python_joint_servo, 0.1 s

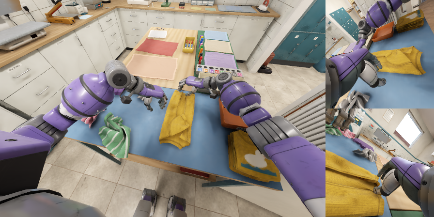R joints 70 15 -46 47 101 -55 -73, 610 -8 36, 12 39 -92, 30 86 40, 35, tips 15 22 124, 21 72 125, 4 72 125, -12 71 121. L joints 46 44 -32 121 65 -76 -7, 410 108 103, -2 -4 -100, -54 84 -2, 34, tips 15 -22 124, 21 -71 125, 4 -71 125, -13 -72 122. Torso joints 496. Base. Camera 121 16 501, 58 13 -80, 21 -98 0
right.servo_j([1.215, 0.263, -0.811, 0.813, 1.761, -0.961, -1.278])
right.gripper.move(0.035)
right.move_thumb(0.015, 0.022, 0.124)
right.move_index(0.021, 0.072, 0.125)
right.move_middle(0.004, 0.072, 0.125)
right.move_ring(-0.012, 0.071, 0.121)
left.servo_j([0.800, 0.772, -0.565, 2.120, 1.128, -1.322, -0.120])
left.gripper.move(0.034)
left.move_thumb(0.015, -0.022, 0.124)
left.move_index(0.021, -0.071, 0.125)
left.move_middle(0.004, -0.071, 0.125)
left.move_ring(-0.013, -0.072, 0.122)
torso.move(0.496)
base.move(0.000, 0.000, 0.000)

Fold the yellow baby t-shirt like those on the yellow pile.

right.servo_j([1.192, 0.332, -0.858, 0.977, 1.669, -0.861, -1.021])
right.gripper.move(0.034)
right.move_thumb(0.015, 0.021, 0.124)
left.servo_j([0.828, 0.741, -0.566, 2.065, 1.091, -1.321, -0.080])
left.move_thumb(0.015, -0.023, 0.125)
left.move_ring(-0.013, -0.071, 0.122)
